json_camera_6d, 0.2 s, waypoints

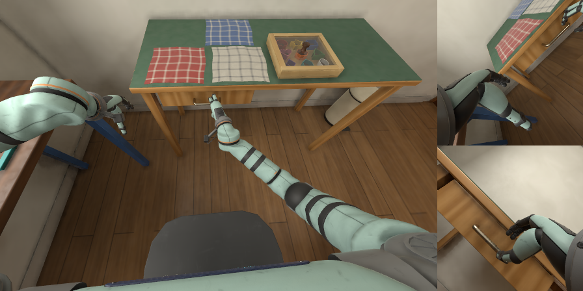R -27 -171 655, -21 -37 90, -16 -90 -40, 38, tips 13 14 104, 18 64 105, 3 65 105. L -292 -86 481, -2 45 89, 9 89 -45, 81, tips 13 10 103, 18 -89 104, 3 -90 105. Base. Head -5 50. Camera 1256, 2 -45 -89
{"right": {"position": [-0.027, -0.171, 0.655], "rotation": [-0.965, 0.226, -0.132, -0.156, -0.901, -0.405], "gripper": 0.038, "thumb": [0.013, 0.014, 0.104], "index": [0.018, 0.064, 0.105], "middle": [0.003, 0.065, 0.105]}, "left": {"position": [-0.292, -0.086, 0.481], "rotation": [0.996, -0.068, 0.055, 0.085, 0.889, -0.451], "gripper": 0.081, "thumb": [0.013, 0.010, 0.103], "index": [0.018, -0.089, 0.104], "middle": [0.003, -0.090, 0.105]}, "base": [0.000, 0.000, 0.000], "head": [-0.088, 0.872]}

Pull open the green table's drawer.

{"right": {"position": [-0.031, -0.178, 0.669], "rotation": [-0.965, 0.225, -0.134, -0.154, -0.902, -0.403], "gripper": 0.038, "thumb": [0.012, 0.014, 0.104], "index": [0.018, 0.064, 0.105], "middle": [0.003, 0.065, 0.105]}, "left": {"position": [-0.291, -0.086, 0.481], "rotation": [0.996, -0.068, 0.055, 0.085, 0.888, -0.451], "gripper": 0.081, "thumb": [0.013, 0.010, 0.103], "index": [0.018, -0.089, 0.104], "middle": [0.003, -0.090, 0.105]}, "base": [0.000, 0.000, 0.000], "head": [-0.088, 0.871]}
